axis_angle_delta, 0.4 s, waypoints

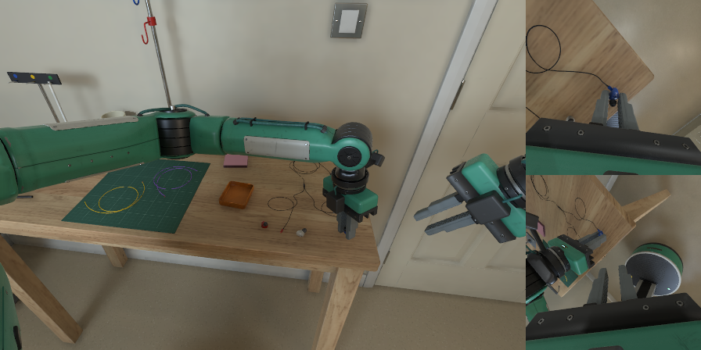R 689 -108 177, -20 53 -83, 8 -83 -55, 18. L 678 23 45, 4 -14 -99, -16 -98 13, 15. Camera 280 -197 513, 48 64 -60, 80 -60 0

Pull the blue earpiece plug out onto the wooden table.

right position: 3.8 5.6 -1.0; rotation: 0.96 0.26 0.07 11.0
left position: 0.0 0.5 4.0; rotation: -0.76 -0.27 -0.59 27.4; gripper: 0.0
